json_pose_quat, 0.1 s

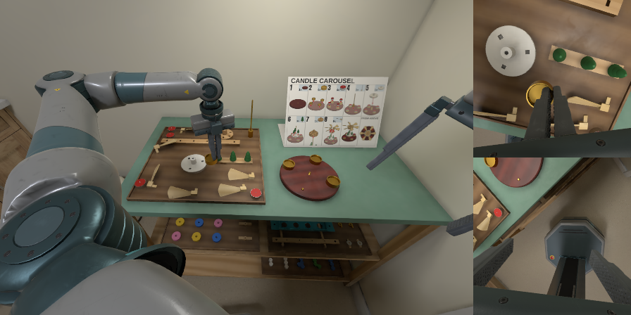R 454 -45 310, -10 25 -96, -20 -95 -22, 128. L 463 443 100, 0 1 -100, 88 -47 -1, 6. Base. Head 40 43. Camera 118 55 568, 56 47 -68, 64 -77 0
{"right": {"position": [0.454, -0.045, 0.310], "rotation": [0.119, -0.987, 0.093, 0.063], "gripper": 0.128}, "left": {"position": [0.463, 0.443, 0.100], "rotation": [0.004, -0.857, -0.515, -0.001], "gripper": 0.006}, "base": [0.000, 0.000, 0.000], "head": [0.698, 0.749]}

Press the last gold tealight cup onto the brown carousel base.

{"left": {"position": [0.492, 0.380, 0.100], "rotation": [0.001, -0.857, -0.515, -0.001], "gripper": 0.000}}
